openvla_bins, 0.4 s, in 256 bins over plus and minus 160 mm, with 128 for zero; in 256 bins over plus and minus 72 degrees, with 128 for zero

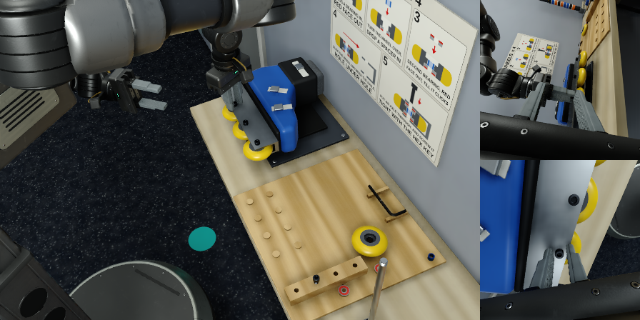R -15 -149 1180, 12 66 74, -67 61 -43, 21. L -202 -156 1145, 91 22 -35, 13 65 74, 46. Camera 1605, -13 -66 -74

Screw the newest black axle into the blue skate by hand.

128 128 128 116 68 60 48 128 128 128 128 128 128 106
